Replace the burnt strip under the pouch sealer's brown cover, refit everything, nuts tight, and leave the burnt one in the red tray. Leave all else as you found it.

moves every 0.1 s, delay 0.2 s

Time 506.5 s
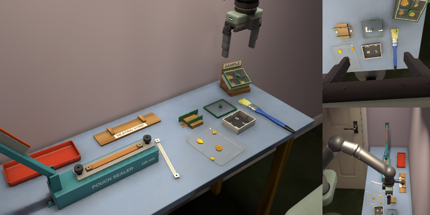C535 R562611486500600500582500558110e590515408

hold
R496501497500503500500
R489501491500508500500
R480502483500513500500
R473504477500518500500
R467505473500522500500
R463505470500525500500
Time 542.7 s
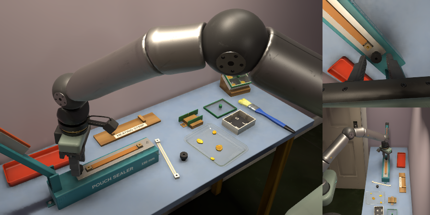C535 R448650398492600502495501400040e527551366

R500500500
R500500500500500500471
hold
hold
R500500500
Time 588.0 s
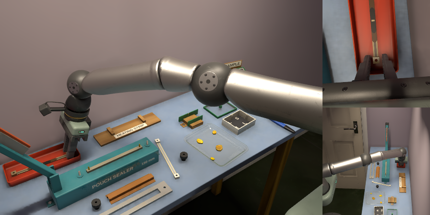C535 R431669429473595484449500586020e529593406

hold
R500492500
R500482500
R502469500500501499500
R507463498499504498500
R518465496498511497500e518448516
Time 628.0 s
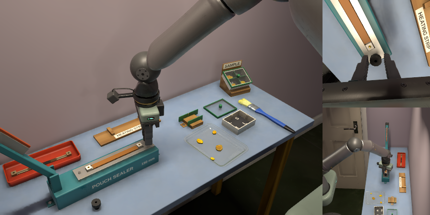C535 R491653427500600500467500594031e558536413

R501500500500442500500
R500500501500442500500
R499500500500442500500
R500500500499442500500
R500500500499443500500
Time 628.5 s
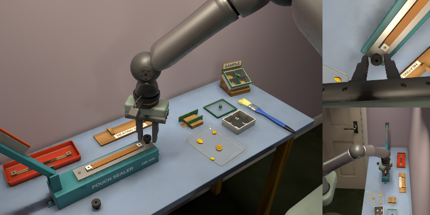C535 R491653427500600501401500512031e564542423

R500501500500449500500
R500500500500458500480
R500500500500476500500
R500500500500492500500
hold
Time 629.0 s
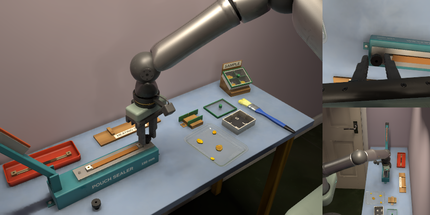C535 R491653427500600500435500424023e568548430

hold
hold
R500500500500518500500e500498499
R500500500500537500500
R500500500500548500500
R500500500500555500500
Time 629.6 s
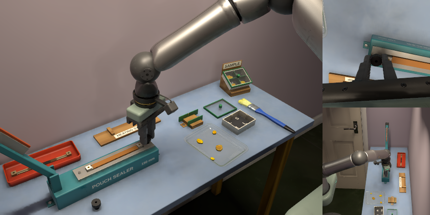C535 R491653427500600500433500426022e568548430

R500500500500558500500
R500500500500558500500
R500500500500558500500
R500500500500558500500
R500500500501558499500
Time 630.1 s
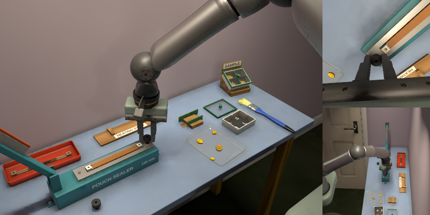C535 R491653427500600500400500508022e564541422

R500500500500558499500e491492484
R500500500500558500500
R501500500500558500500
R500501500500558499500
R500501500500558499500
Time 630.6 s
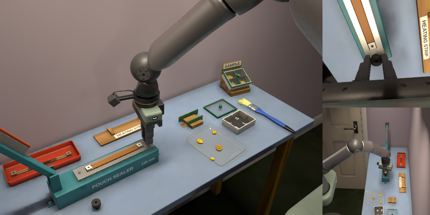C535 R491653427500600500474500597022e558536413

R500501500500558500500
R501501500500558500500
R501501500500558500500
R500501500500558499500
R500501500500558499500e491500485
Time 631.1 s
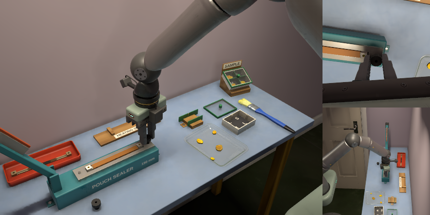C535 R491653427500600500575500566022e552533402

R500501500500558500500
R501501500500558500500
R500501500500558499500
R500501500500558499500
R500501500500558499500
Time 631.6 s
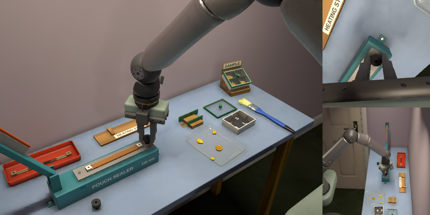C535 R491653427500600500596500472022e547532393

R501501500500558499500
R500501500500557499500
R500501500500551499500
R500501500500542499510
R500501500500524499509
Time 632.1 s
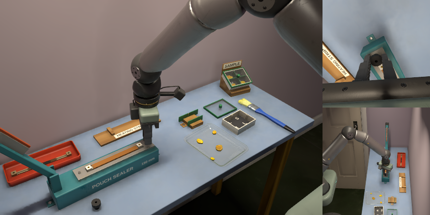C535 R491653427499600500507500400022e541534382

R500500500500508500500
hold
R501500501500497500500
R500501500500482499500
R500500500500465500500
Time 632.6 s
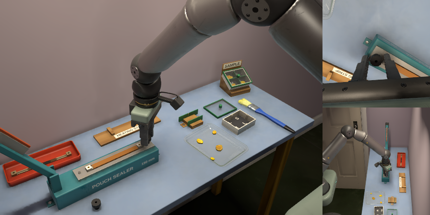C535 R491653427499600500467500406031e539535379

R500500500500452500500
R501500500500445500500
R500500500500442500500
R500500500499442500500
R500500500499442500500e512498522
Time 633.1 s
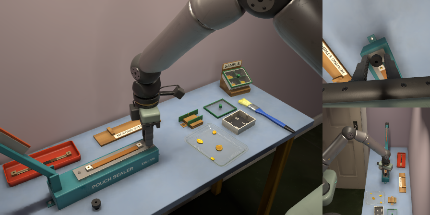C535 R491653427500600500535500406031e542533385

R500499500500442500500
R500499500500442500500
R499500500500442500500
R500501501500442500500
R500500500499442500500
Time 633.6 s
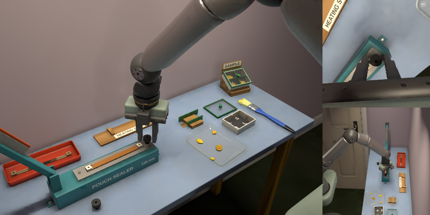C535 R491653427500600500600500490031e548532395

R500500499499442500500
R500500500500442500500
R501500500500442500500e511505521
R500500500500442500500
R500500500500442500500
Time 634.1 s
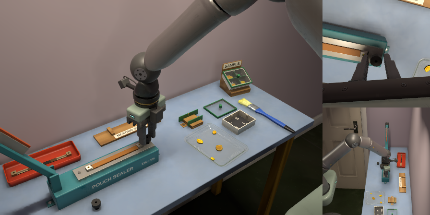C535 R491653427500600500553500585031e554533405

R500500499500442500500
R501501500500443500500
R500501501500443500500
R499500500500442500500
R500500500499442500500
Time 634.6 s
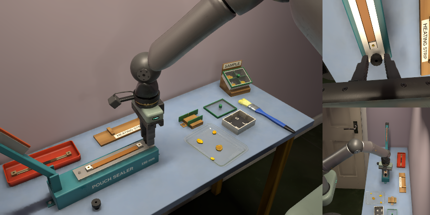C535 R491653427500600500457500590031e560537415

R500500500499442500500
R500500500500442500500e511514519
R500500500500442500500
R500500500500443500500
R500500500500449501500
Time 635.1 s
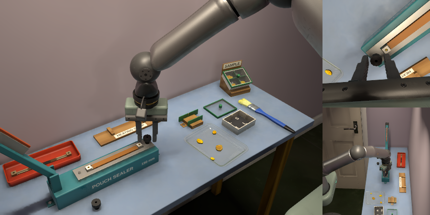C535 R491653427500600500400500490031e565543425

R500500500500458501480
R500500501500475500500
hold
hold
hold
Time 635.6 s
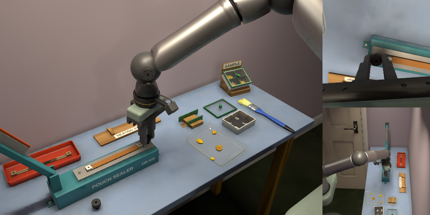C535 R491653427500600500440500420022e569549431

hold
R501501500500517500500
R501501500500535500500
R501501500500547500500
R501501500500554500500e493490488
R500501500500556500500
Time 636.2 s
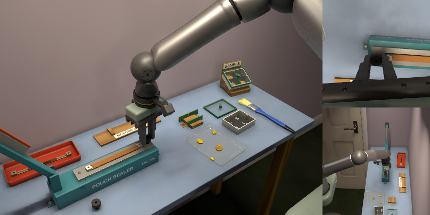C535 R491653427500600500423500437022e568547429

R500501500500556500500
R500501500500556500500
R500501500500556500500
R500501500500556500500
R500501500500556500500
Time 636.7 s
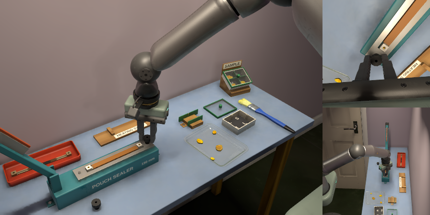C535 R491653427500600500407500535022e563540421

R500501500500556499500
R500501500500556499500
R500501500500556500500
R500501500500556500500
R500501500500555500500e491497486
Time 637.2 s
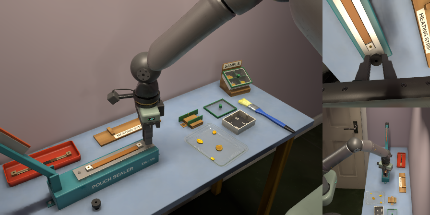C535 R491653427500600500486500599022e558535411

R500501500500555500500
R500501500500556500500
R500501500500556500500
R500501500500556500500
R500501500500556500500
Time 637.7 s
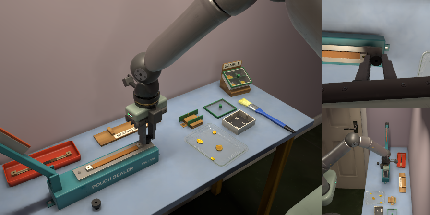C535 R491653427500600500580500560022e552533402

R500501501500555500500
R500501501500555500500
R500501501500556500500
R501501500500555500500
R501501500500549500500
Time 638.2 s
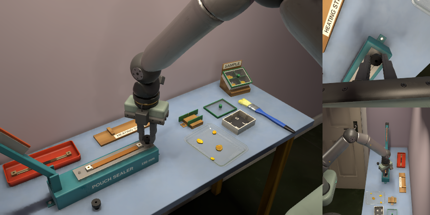C535 R491653427500600500591500458022e547532392

R500501500500541500500
R500501500500525499500
hold
hold
hold
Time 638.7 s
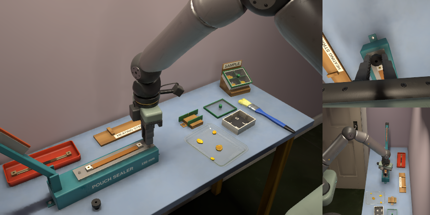C535 R491653427500600500535500406022e542533385

R500501500500518500500
R500501500500535500500e495502492
R500501500500541500500
R500501500500539500500
R500501500500525500500
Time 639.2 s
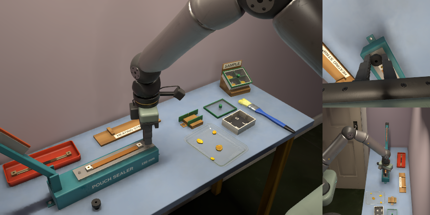C535 R491653427500600500510500400022e541534383

R500501500500510500500
hold
hold
R500501500500502500518
hold
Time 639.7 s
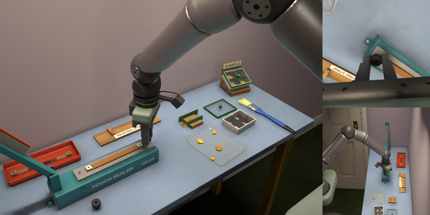C535 R491653427500600500474500403022e540534380

hold
hold
hold
hold
R500491500500498500500
R499482498500493500500
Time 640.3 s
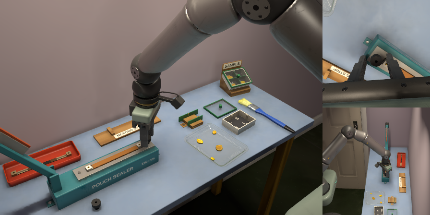C535 R491653427500600500473500404040e539535380

R495482493501478500500
R491488488501464499500
R490494485501456499500
R490498484500452500500
R490500484500451500500
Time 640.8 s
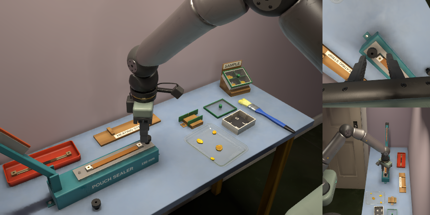C535 R488646424500600501504501400040e542531379

R489500484501451499500
R489500484501451499500
R489501484500451499500
R489500485500451499500
R489500484501452499503
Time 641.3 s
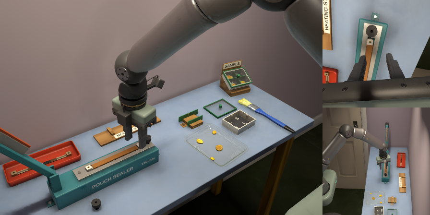C535 R483646415500600502583501444040e544530381

R490500484501452498500
R490500484500451498500
R489500484500451498500
R489500484501452498500e499505510
R489501483501452498500e499506510
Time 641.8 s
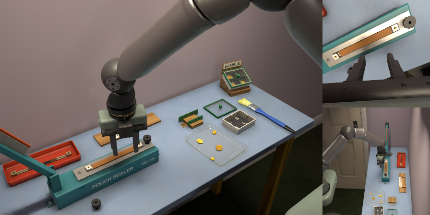C535 R477646407500600503594498534043e544531385

R490500485500451498500e498506508
R489500484500451497500
R489500484500451497500
R490501484500451498500
R490500484501452498500
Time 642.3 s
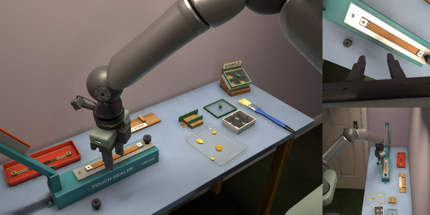C535 R470646398501600505529495596043e543534389

R490501484501452497500
R489503484501451497503
R489507485500451496500
R489511484500453496500
R491520486500456497500
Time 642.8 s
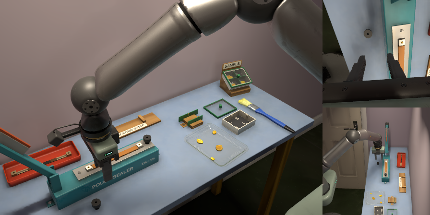C535 R465646390501600507447494585043e540539392

R492526488501462498500
R495526492500477499500
R498521496500491499500
R500511500
R500504500
